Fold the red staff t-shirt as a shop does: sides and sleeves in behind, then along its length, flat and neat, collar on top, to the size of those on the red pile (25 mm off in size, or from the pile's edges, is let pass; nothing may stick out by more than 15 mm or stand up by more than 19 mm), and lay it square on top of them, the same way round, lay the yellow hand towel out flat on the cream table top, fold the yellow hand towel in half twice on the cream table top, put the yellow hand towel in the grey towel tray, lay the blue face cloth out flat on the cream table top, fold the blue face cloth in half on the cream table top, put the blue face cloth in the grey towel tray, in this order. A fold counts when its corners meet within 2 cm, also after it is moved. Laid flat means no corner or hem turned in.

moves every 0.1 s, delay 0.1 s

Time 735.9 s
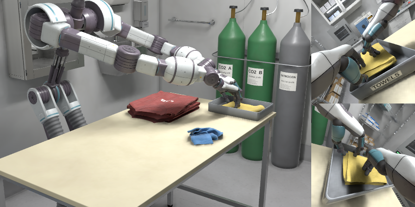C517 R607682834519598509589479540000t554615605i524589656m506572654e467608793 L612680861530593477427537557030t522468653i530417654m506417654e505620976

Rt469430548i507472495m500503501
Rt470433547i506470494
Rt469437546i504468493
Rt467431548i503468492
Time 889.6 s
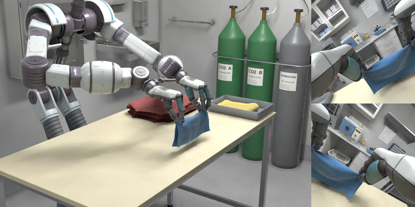C517 R529652695535590474573457447000t522544654i531563655m506564654e376605709 L559653736535590475427543553000t522455654i529434656m506436655e516634878

R510496481496500494500 L510495481496500494500e496499487
R509495481496500495500 L510495483496500495500e496499488
R509495483496500495500 L508495483496500495500e496499488
R507497486497500495500 L508497486497500496500
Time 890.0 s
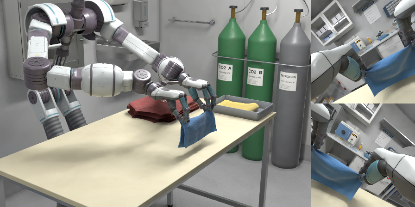C517 R534650688541586470570450450000t522544654i531563655m506564654e377607710 L564650729541586471430551551000t522455654i529433656m506436655e515634874

R506498489498500496500 L506498489497500496500
R505497492498500498500 L504497492
R503499495498500499500 L503499495
R501499498499500499500 L502499498499500499500
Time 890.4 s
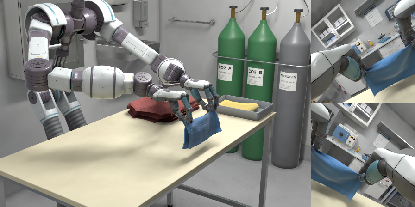C517 R536649683545583467568445452000t522544654i531563655m506564654e379609711 L566649724545583468432555549000t522455654i529433656m506436655e513633869

hold
R500500500
hold
hold
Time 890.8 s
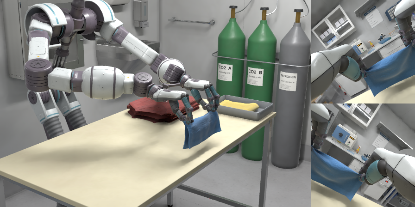C517 R536649683545583467568444452000t522544654i531563655m506564654e379609711 L566649724546583468433556549000t522455654i529433656m506436655e513634869

hold
hold
hold
hold
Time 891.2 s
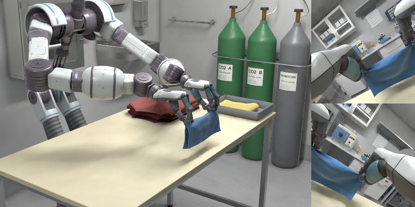C517 R537649683545583467568444452000t522544654i531563655m506564654e379609711 L566649724546583468433556549000t522455654i529433656m506436655e513634869

hold
hold
hold
hold
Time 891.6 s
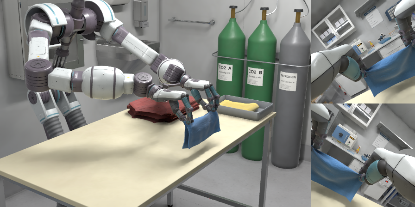C517 R537649683545583467568444452000t522544654i531563655m506564654e379609711 L566649724546583468433556549000t522455654i529433656m506436655e513634869

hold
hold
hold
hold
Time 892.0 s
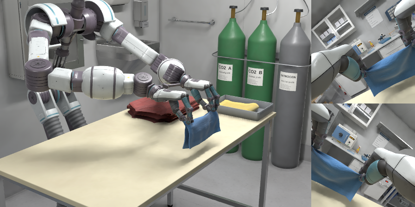C517 R536649683545583467568444452000t522544654i531563655m506564654e379609711 L566649724546583468433556549000t522455654i529433656m506436655e513634869

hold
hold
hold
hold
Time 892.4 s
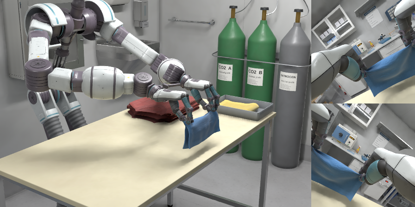C517 R536649683545583467568444452000t522544654i531563655m506564654e379609711 L566649724546583468433556549000t522455654i529433656m506436655e513634869

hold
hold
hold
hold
